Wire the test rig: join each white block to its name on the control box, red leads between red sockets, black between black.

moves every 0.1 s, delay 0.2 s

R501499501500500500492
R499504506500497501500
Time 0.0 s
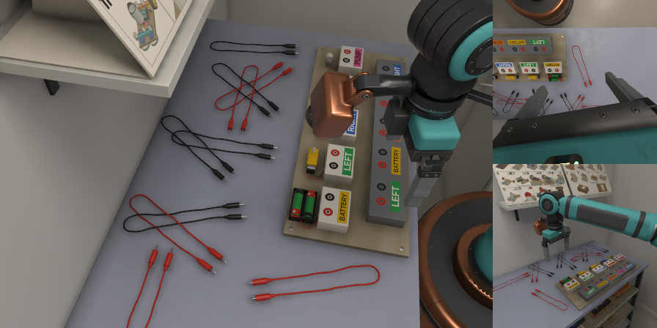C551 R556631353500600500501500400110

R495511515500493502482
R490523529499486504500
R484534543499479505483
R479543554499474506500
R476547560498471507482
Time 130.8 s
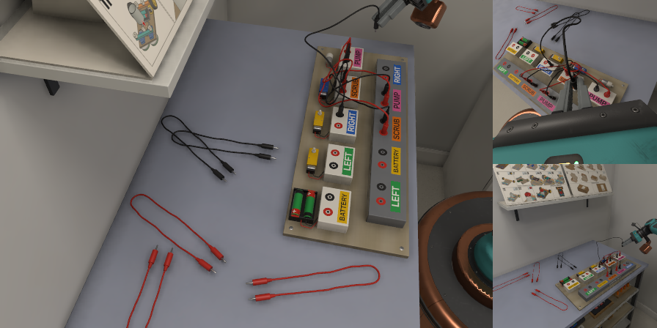C551 R583666494430563466456500590011

R516556500499513504500
R507544500
R502531499
R501518499
R501509499
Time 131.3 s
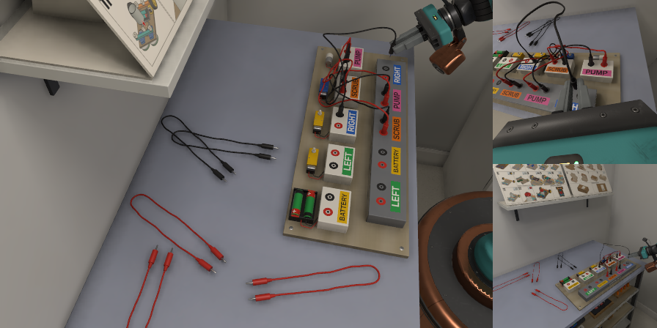C551 R595688495416552488486501599011

R501504499
hold
hold
hold
hold
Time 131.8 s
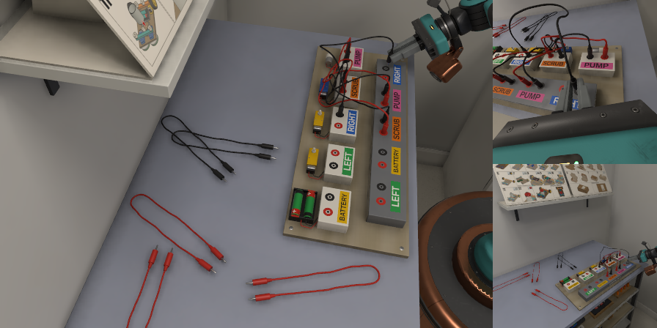C551 R595692495416553488486500599011

hold
hold
R501498498
hold
hold
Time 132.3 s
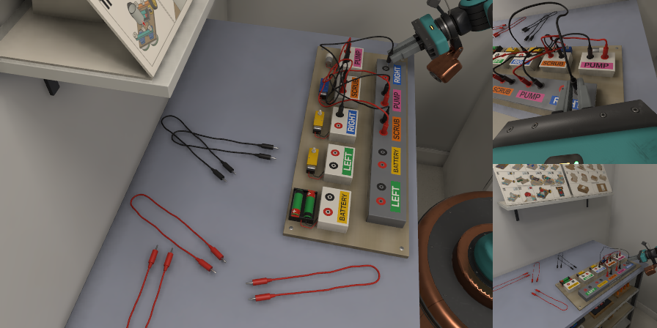C551 R595692495416553488486500599011

hold
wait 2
R500500500
R500502501
R499504501501500500500
R500505500
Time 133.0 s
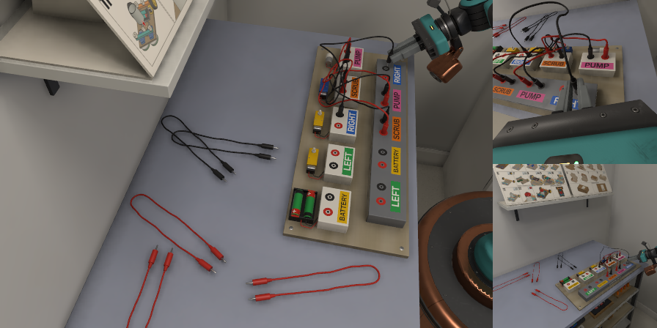C551 R595692494416553488486500599011

R500505499
R501505499
R501506500
R501506500
R501507500
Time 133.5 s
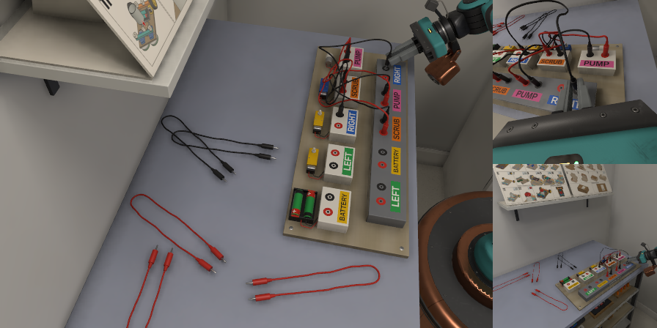C551 R594695495416553488486500599011

R500507500500501499500
R500508500
R500508500501501498500
R500510499
R500510500
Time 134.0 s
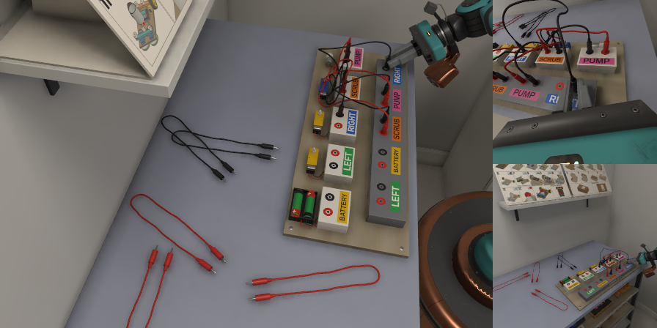C551 R594697495416553489487500599011

hold
R500507500500500498500
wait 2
R500503500500500498500
R501500500500500499511
hold
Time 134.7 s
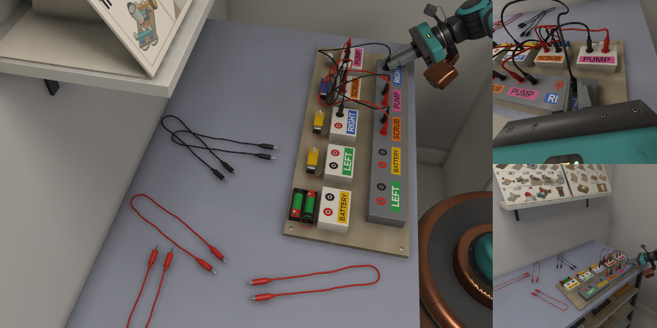C551 R594698495416552489487500599011

hold
R501498499
R503497499500500500500
R511492500
R520483501500499500500
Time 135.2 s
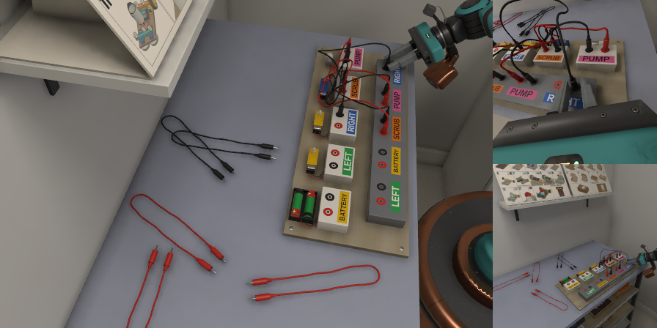C551 R595698495416553489487500599022

R522467499500494497500
R515454493501486494500
R500448484503475490500
R485451475505465487500
R474463467507457485500
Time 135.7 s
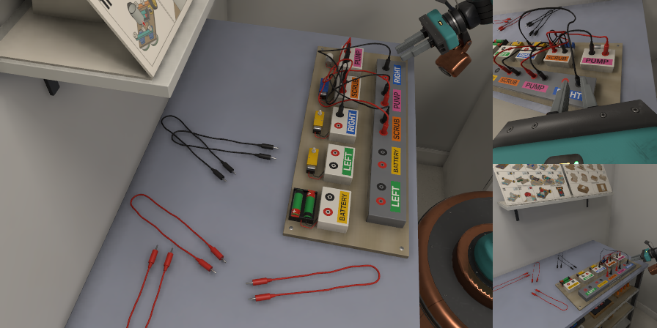C551 R600686493421558479474500597022

R468476462509453485500
R466487459511451487500
R465492458512451489500
R465495458513451491500
R464496458514451493500
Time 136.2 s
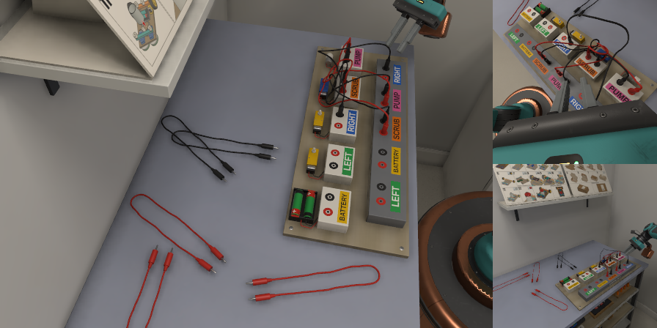C551 R589676481455574451426500568022

R463498458515451495500
R463499458516451497500
R463500459516452500500
R464500459516452502500
R463501460516452505500
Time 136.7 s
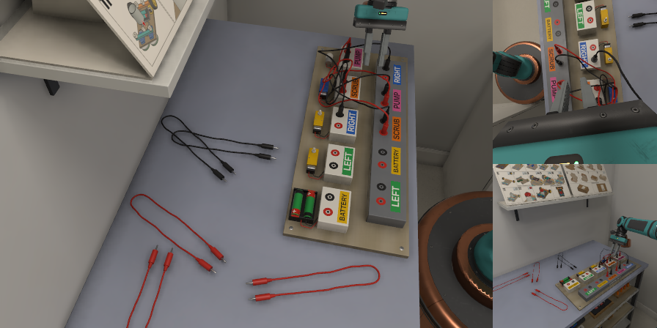C551 R574676464499588452400501503022

R463501460515452507500
R462502459514452509500
R462502459513452511500
R461502459511452513500
R461503459509452514500
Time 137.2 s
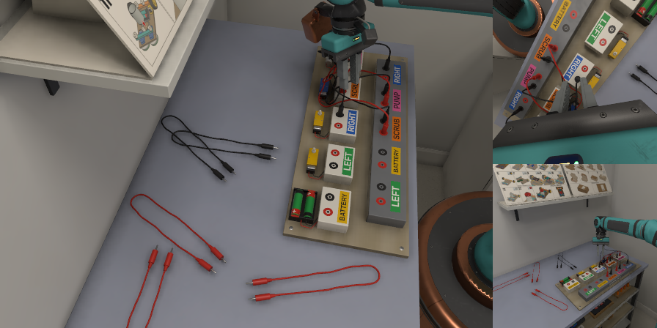C551 R556677446516597483426501433022

R461503459507452516500
R461504459505453517500
R461504459502453517500
R460504458500452517500
R459504458497452517500
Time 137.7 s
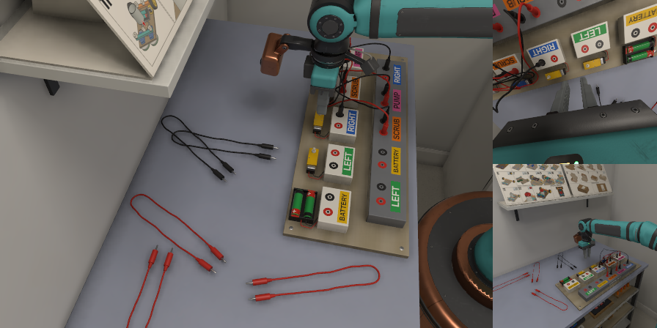C551 R539678430501600500486500401022

R460504458495452518500
R460504458493453517500
R461504458491452516500
R461505457488452514500
R461505458486452513500
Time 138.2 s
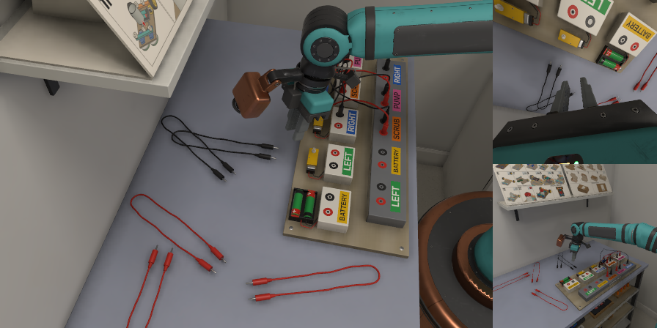C551 R522680412481597488553500415022

R461506458484453511500
R461505458483453509500
R462506457482452507500
R462506457482452504500
R462507457481452502500
